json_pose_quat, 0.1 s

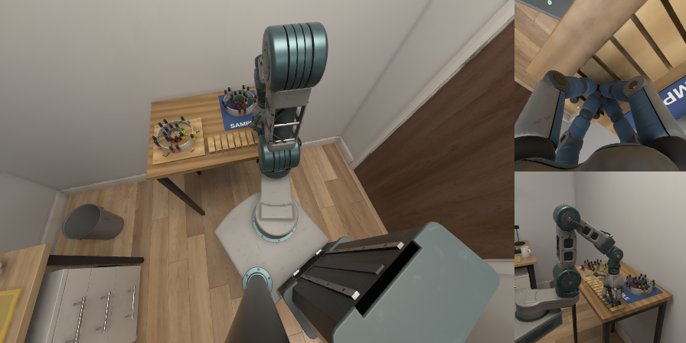R 398 -220 28, -1 -3 -100, 92 -39 0, 19, tips 0 -20 157, 12 0 157, 0 18 157, -12 0 157. Base. Camera -9 125 652, 37 -27 -89, -59 -81 0
{"arm": {"position": [0.398, -0.220, 0.028], "rotation": [0.011, 0.834, 0.552, -0.015], "gripper": 0.019, "thumb": [0.000, -0.020, 0.157], "index": [0.012, 0.000, 0.157], "middle": [0.000, 0.018, 0.157], "ring": [-0.012, 0.000, 0.157]}, "base": [0.000, 0.000, 0.000]}

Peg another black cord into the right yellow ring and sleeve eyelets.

{"arm": {"position": [0.398, -0.220, 0.058], "rotation": [0.011, 0.824, 0.567, -0.015], "gripper": 0.003, "thumb": [0.000, 0.006, 0.141], "index": [-0.027, 0.000, 0.126], "middle": [0.000, -0.022, 0.127], "ring": [0.026, 0.000, 0.126]}}
